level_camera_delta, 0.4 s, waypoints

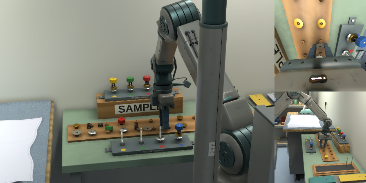R 86 765 1465, 3 99 -13, 23 -14 -96, 28. Base. Camera 791, -1 40 92, 100 2 0

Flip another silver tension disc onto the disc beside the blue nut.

R496476497497486504472 B500500500
